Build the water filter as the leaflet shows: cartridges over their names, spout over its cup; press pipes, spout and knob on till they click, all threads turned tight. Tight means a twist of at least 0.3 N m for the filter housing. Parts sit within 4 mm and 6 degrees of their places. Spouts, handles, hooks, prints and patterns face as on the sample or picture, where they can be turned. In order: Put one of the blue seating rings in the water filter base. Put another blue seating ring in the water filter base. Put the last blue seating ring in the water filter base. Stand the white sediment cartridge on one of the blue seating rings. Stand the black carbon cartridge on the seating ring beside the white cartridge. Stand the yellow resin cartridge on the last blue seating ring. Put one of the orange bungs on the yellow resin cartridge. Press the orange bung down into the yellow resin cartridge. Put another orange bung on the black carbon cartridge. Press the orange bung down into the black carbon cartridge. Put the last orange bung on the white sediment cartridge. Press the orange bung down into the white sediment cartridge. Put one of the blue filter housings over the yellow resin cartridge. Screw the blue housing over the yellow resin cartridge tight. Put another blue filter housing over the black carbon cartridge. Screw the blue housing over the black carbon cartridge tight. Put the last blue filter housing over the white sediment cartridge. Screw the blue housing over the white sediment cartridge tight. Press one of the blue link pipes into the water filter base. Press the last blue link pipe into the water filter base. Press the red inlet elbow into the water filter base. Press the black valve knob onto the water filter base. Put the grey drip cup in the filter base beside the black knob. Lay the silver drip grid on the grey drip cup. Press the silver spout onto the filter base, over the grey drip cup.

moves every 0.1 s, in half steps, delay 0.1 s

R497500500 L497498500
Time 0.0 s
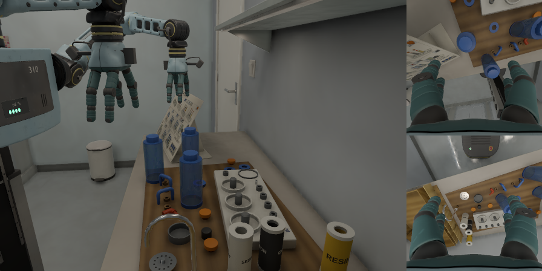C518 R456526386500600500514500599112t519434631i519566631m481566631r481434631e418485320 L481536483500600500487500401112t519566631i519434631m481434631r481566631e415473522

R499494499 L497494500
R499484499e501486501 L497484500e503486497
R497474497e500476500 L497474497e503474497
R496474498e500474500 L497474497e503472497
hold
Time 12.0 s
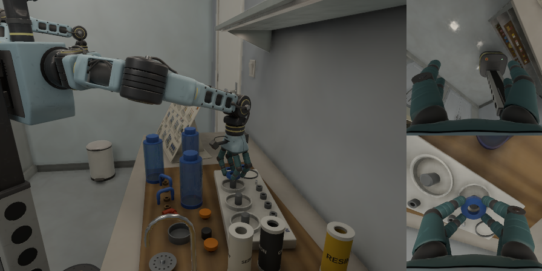C518 R527591438499600500443499582026t519478630i519520630m481520630r481477631e471513392 L352532588500600500584500445112t519566631i519434631m481434631r481566631e288469545

R497526503
R499528501
R497528500
R497526497
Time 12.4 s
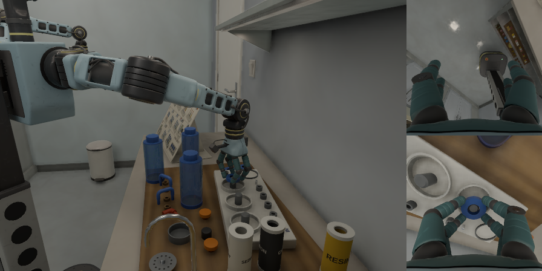C518 R527594439500600500443500582026t519478630i519520630m481520630r481477631e472513393 L352532588500600500584500445112t519566631i519434631m481434631r481566631e288469545

R499516499
R499508499
hold
R497500500
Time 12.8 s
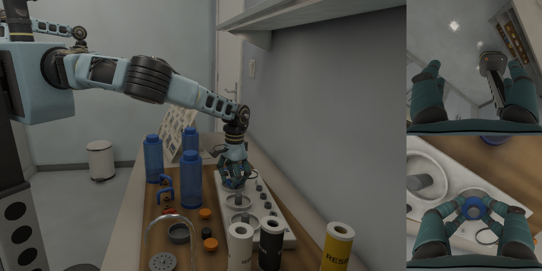C518 R527598439500600500443500582026t519478630i519520630m481520630r481477631e473513394 L352532588500600500584500445112t519566631i519434631m481434631r481566631e288469545

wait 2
Rt500505499i500493498m500493498r500508498
Rt500499500i500499500m500499500r500499500
Rt500498500i500502500m500502500r500498500
Rt500496500i500504500m500504500r500496500
Rt500495500i500507500m500507500r500495500
Rt500494500i500508500m500508500r500495500
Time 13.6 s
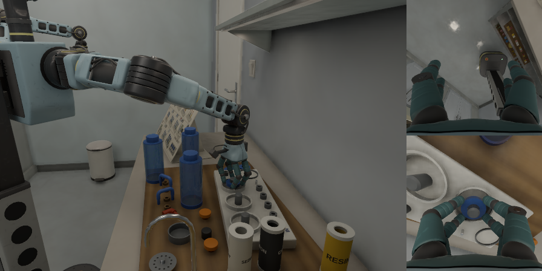C518 R527598439500600500443500582031t519476630i519523630m481522630r481474631e473513394 L352532588500600500584500445112t519566631i519434631m481434631r481566631e288469545

hold
Rt500495501i500506501m500506501
Rt500498501i500503501m500505501
Ri500501501m500504501r500497501
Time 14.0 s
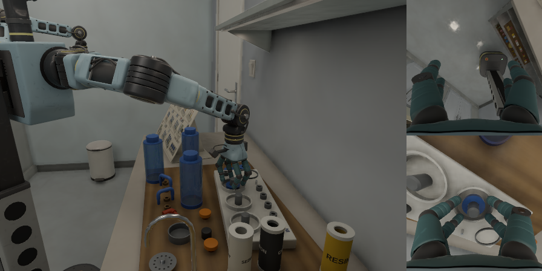C518 R527598439500600500443500582043t519470630i519529630m481528630r481471631e473513394 L352532588500600500584500445112t519566631i519434631m481434631r481566631e288469545

Rr500499501
hold
Rt499500500r500501500
hold
hold
R499500499
Ri500499500m500500501r500501500
hold
Rm500499500
Rt501499500i500501500m500501500r500499500
hold
Rm500501500
Ri500501500
Rr500499500
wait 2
R504480507500490500500
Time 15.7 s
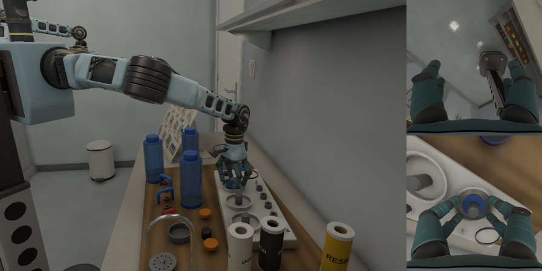C518 R527598439500600500443500582046t519469631i519531631m481531631r481469631e472513394 L352532588500600500584500445112t519566631i519434631m481434631r481566631e288469545

R509466522500474500500t500501500i500498500m500498500r500502500
R520468569500432500500i500499500m500499500r500501500
R524482614499394499500
R511498645499376499500t500504499i500494499m500493499r500506499
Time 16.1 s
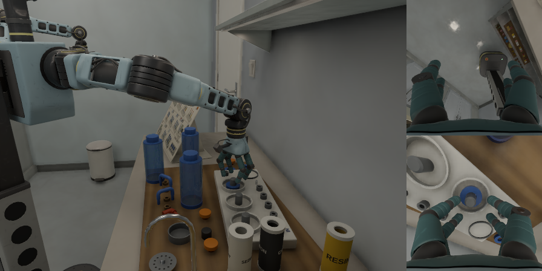C518 R529594444500600500428500569044t519469631i519530631m481531631r481470631e474512396 L352532588500600500584500445112t519566631i519434631m481434631r481566631e288469545

R493506657499374499500t500501500i500499500m500499500r500501500
R484508665500370500500t500504500i500493499m500493499r500507499
R484512662501368499500t500500501i500501500m500501500r500499500e532502629
R489528627503392500500e522508618
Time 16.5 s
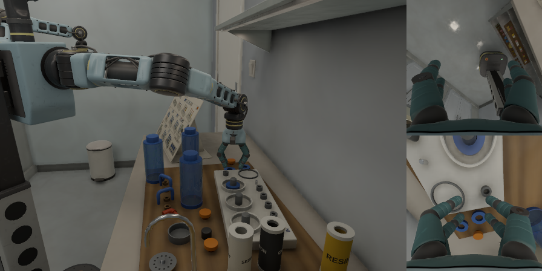C518 R530595469500600499400500506038t519472631i519526631m481527631r481474631e482512413 L352532588500600500584500445112t519566631i519434631m481434631r481566631e288469545

R494544579501428499500t500499500
R497540535501464499500
hold
hold
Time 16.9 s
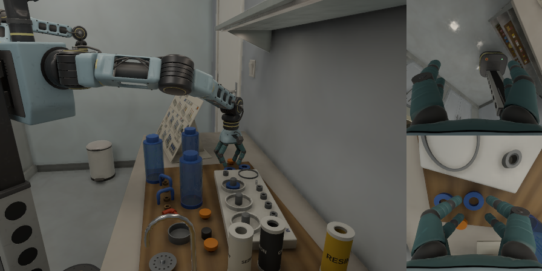C518 R529601483500600499406500466040t519472631i519528631m481528631r481472631e484513428 L352533588500600500584500445112t519566631i519434631m481434631r481566631e288469545

hold
hold
R497498500500500500500
R499508499
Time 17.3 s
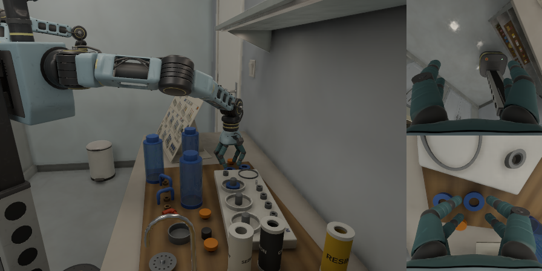C518 R529601483500600500406500465040t519472631i519528631m481528631r481472631e484514429 L352532588500600500584500445112t519566631i519434631m481434631r481566631e288469545

R499526499
R499538499500498500500
R499540499
R499530499
